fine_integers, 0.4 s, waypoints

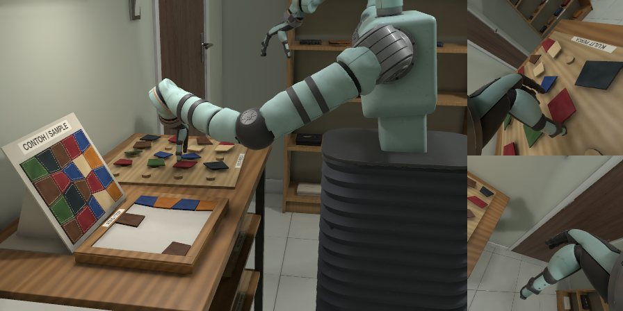R 361 -377 274, 0 0 -100, 91 -42 0, 81, tips 13 -10 103, 18 89 104, 3 90 105. L 560 62 51, 0 0 -100, -9 100 0, 47, tips 13 1 104, 12 -80 105, 6 -36 62. Base. Camera 146 1393 486, 19 -93 -30, -98 -20 0
36061,-37700,27419,-26469,-16897,-53,8060,1260,-1036,10329,1783,8899,10428,339,8963,10528,55961,6247,5097,1414,-31377,-19,4689,1295,150,10447,1239,-7971,10516,553,-3628,6216,0,0,0

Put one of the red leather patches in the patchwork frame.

36071,-37706,27416,-26469,-16897,-53,8060,1258,-1031,10331,1785,8896,10429,337,8961,10529,55206,6070,3637,1277,-31370,-32,3910,1295,-350,10447,1239,-7371,10516,554,-3613,6166,0,11,0
